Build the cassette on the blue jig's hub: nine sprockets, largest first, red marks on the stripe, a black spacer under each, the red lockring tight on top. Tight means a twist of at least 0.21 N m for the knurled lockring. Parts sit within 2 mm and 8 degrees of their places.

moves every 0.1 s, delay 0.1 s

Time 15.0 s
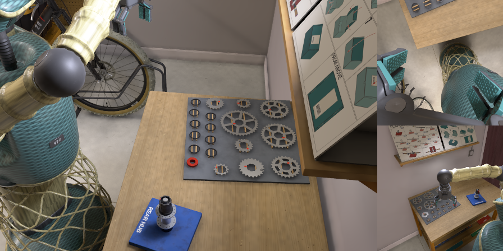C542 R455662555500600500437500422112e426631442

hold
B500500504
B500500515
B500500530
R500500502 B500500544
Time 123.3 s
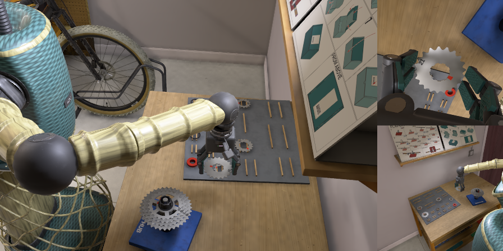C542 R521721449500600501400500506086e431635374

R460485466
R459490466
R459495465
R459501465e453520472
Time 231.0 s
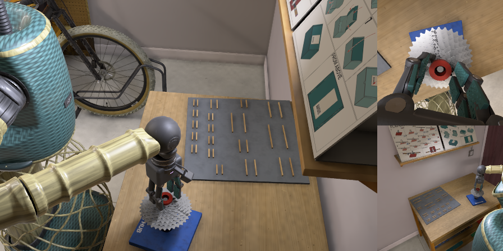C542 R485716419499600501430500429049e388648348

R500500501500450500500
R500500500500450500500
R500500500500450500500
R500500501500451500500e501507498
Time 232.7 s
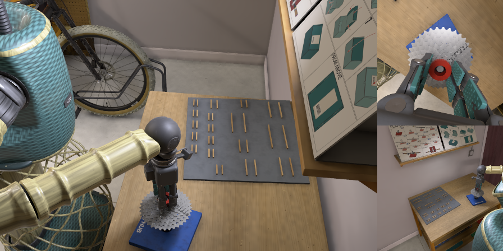C542 R485716419499600501523501403038e389652347

R500500501500549500500
R500500501500551500500
R500500501499551500500
R500500501500551500500e500497501
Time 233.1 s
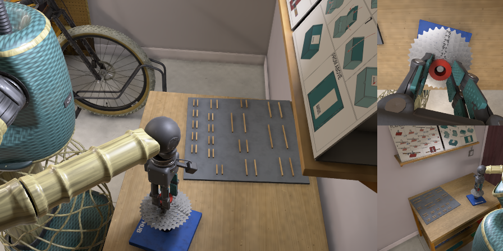C542 R485716419499600501451500413038e388649348

R500500501500552501500
R500500501500551501500
R500500501500551500500
R500500501499551500500
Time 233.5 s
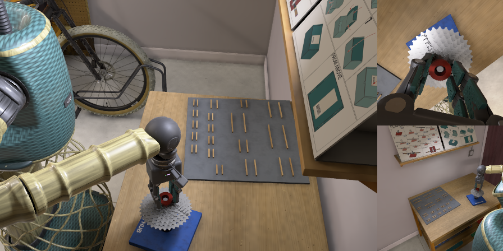C542 R485716419499600501404499471038e388647348

R500500500500551501500e501496502
R500500500500551501500
R500500500500552500500
R500500500500552500500
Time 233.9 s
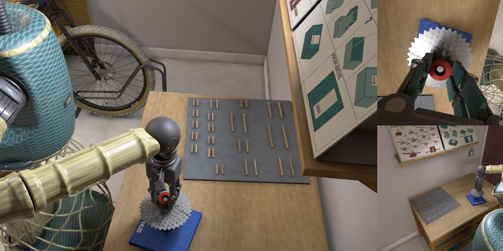C542 R485716419499600501412499547038e388645349

R499500500500551501500e501495502
R499500500500551501500
R499500501500551500500
R499500501500551500500
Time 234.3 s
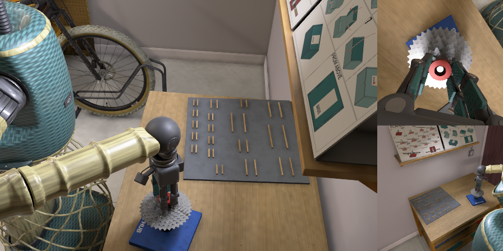C542 R485716419499600501469499595038e388642350

R499500501500551501500
R499500501500546501500e500495502
R499500501500533500500
R499500501500522500500
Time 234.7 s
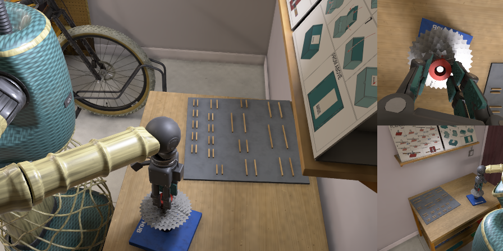C542 R485716419499600501539500592038e388639351

R499500501500517500500
R499500501500516500500
R499500501500517500500
R499500501500517500500
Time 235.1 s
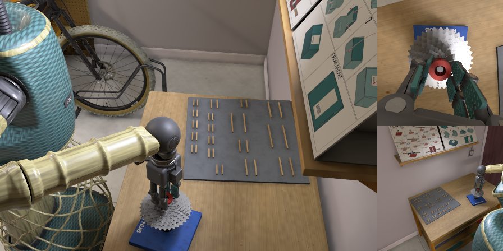C542 R485716419499600501562500579038e388637352

R499500501500523500500
R499500501500537500500
R500500501500547500500e500493503
R500500501500550500500
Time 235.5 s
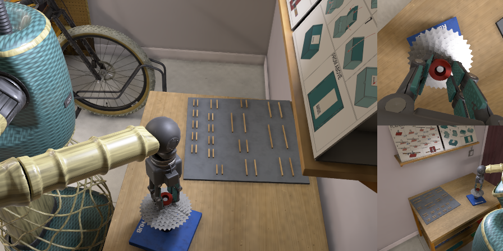C542 R485716419499600501590500543038e387635353

R500500501500550500500
R500500501500544500500
R500500501500535500500e500494502
R500500501500521500500
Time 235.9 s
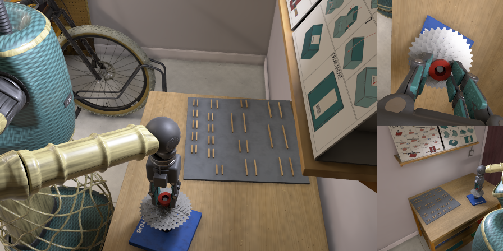C542 R485716419499600500597501475038e387631354

hold
hold
R500499501500500500511
hold
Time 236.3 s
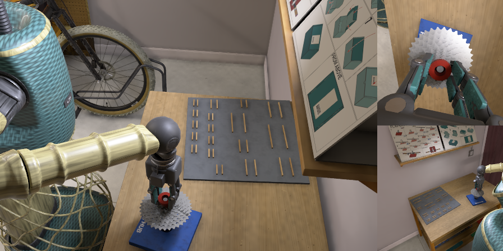C542 R485716419499600500593501464038e387630355

hold
hold
R500500500500498500500
R500500500500482500500
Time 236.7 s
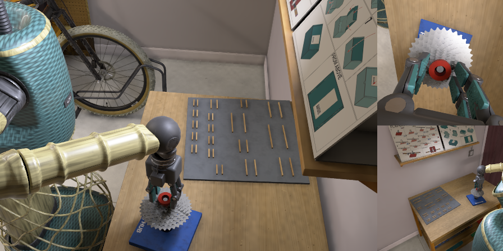C542 R485716419499600501593501464049e387630355

R500500501500461500500
R499500501500451500500
R500500501500449500500e500513495
R500500500500449500500
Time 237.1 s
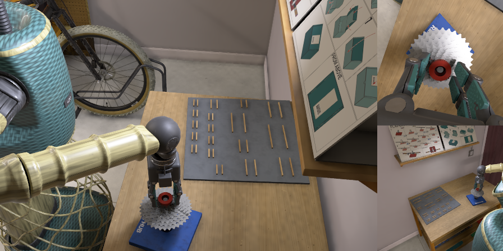C542 R485716419499600501598501521049e387633354

R500500500500450500500
R500500501500450500500
R500500501500450500500
R500499501500450500500
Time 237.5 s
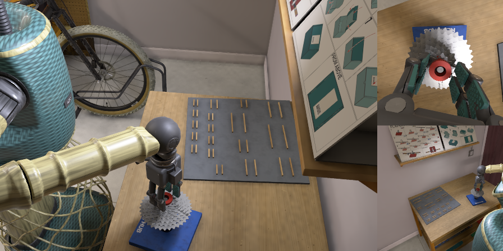C542 R485717419499600500556500583049e388637352

R500499501500450500500e501510496
R500500501500449500500
R500500500500449500500
R500500500500449500500
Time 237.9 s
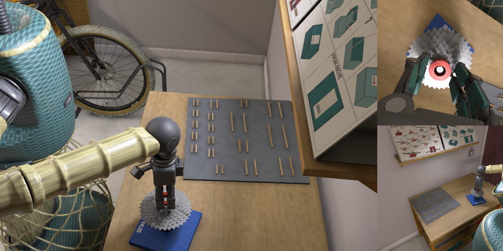C542 R485717419499600500483499599049e388641350

R500500501500450500500
R500500501500450500500
R500500501500450500500e500509497
R499499501500450500500
